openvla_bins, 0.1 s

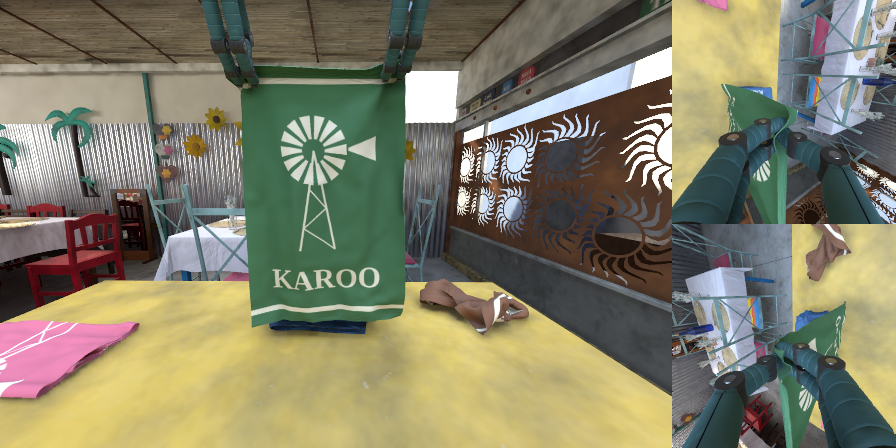R 88 -235 340, -2 70 72, 1 72 -70, 0, tips 0 -5 146, 12 -1 146, -12 3 147. L -138 -229 341, 0 70 71, 0 -71 70, 0, tips 0 0 143, 12 -4 147, -12 -4 147. Base. Head 0 10. Camera 1098, 0 -98 -17

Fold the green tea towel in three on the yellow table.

128 128 128 128 128 128 0 128 128 128 128 128 128 128 128 128 128 128 128 128 128 128 0 128 128 128 128 128 128 128 128 128 128 128 128 128 128
